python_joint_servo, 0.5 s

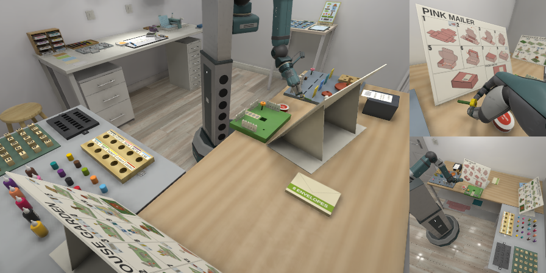R joints 91 60 109 -40 46, 87 -592 869, 43 -37 -83, -59 -81 5, 9, tips 15 31 124, 16 63 125, 6 45 63. Torso joints 749. Base. Camera -660 -1288 1357, 27 74 -62, 93 -36 -2
arm.servo_j([1.584, 1.053, 1.896, -0.700, 0.804])
arm.gripper.move(0.009)
arm.move_thumb(0.015, 0.031, 0.124)
arm.move_index(0.016, 0.063, 0.125)
arm.move_middle(0.006, 0.045, 0.063)
torso.move(0.749)
base.move(0.000, 0.000, 0.000)

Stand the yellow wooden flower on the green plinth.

arm.servo_j([1.565, 0.980, 1.904, -0.641, 0.444])
arm.gripper.move(0.000)
arm.move_thumb(0.016, 0.038, 0.122)
arm.move_index(0.016, 0.057, 0.123)
base.move(0.000, 0.000, 0.001)
